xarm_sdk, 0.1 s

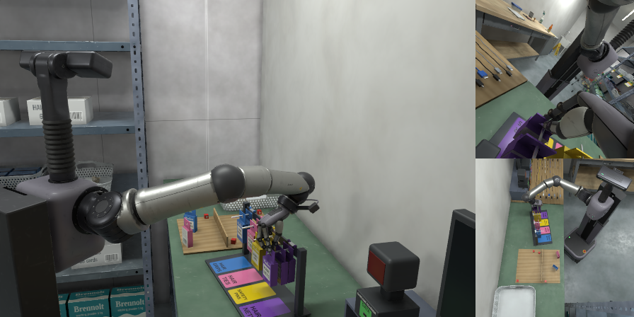R 382 -422 203, -17 -10 -98, -73 68 6, 0, tips 12 34 105, 20 43 106, 5 45 105, -8 36 48. Base. Camera -501 -876 721, 81 52 -26, 54 -84 1
arm.set_servo_cartesian([381.9, -421.7, 203.2, 176.4, -11.0, -132.4])
arm.set_gripper_position(0)
arm.move_thumb(12.0, 33.7, 104.5)
arm.move_index(20.0, 43.0, 105.8)
arm.move_middle(4.8, 45.3, 105.2)
arm.move_ring(-8.2, 35.7, 48.3)
base.move(0.0, 0.0, 0.0)

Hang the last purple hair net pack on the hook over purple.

arm.set_servo_cartesian([389.3, -427.0, 201.2, 176.8, -11.2, -132.4])
arm.move_thumb(14.3, 42.4, 101.6)
arm.move_index(18.8, 38.3, 104.1)
arm.move_middle(4.8, 42.4, 104.2)
arm.move_ring(-8.1, 34.9, 49.1)
base.move(-0.1, -0.1, 0.0)
